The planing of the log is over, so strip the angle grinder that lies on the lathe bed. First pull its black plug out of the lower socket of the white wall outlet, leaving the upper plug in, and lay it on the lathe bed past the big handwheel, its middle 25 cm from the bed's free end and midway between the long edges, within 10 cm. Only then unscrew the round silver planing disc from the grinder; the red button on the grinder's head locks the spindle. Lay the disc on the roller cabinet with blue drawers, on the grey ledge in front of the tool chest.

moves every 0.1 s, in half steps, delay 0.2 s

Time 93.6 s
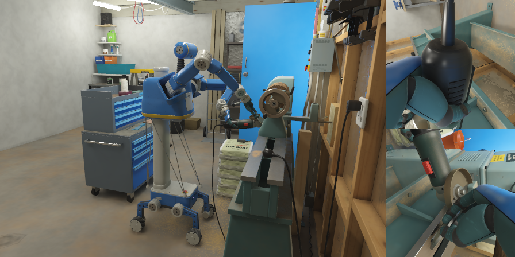C514 R610593713555578468534514593000t516542623i522562625m504550625e515500684 L584618755579557477534491594038t525475623i520424626m509420625e580552859

R511508495492500483500m500498499
R509512495491500481500
R507512495489500478500t500502499i499497499 L494486501
R505514495489500478500i499497500 L489486505497496492500
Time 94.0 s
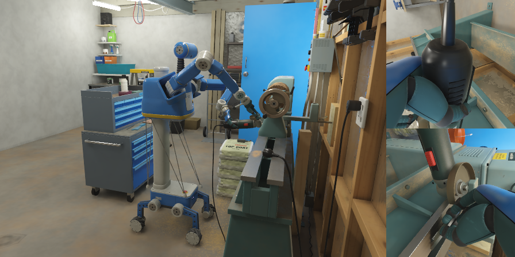C514 R614596712563569464536515592000t516542623i522562625m504549625e517501686 L585619755579557477534491594038t525475623i520424626m509420625e580552859

R503514496489500478500 L483486506495490491500
R501514494489500476500e518522500 L479486509495484491500
R499514496489500476500e516530490 L475484509493482491500
R497514495491500477500e513536482 L481482507495480491500
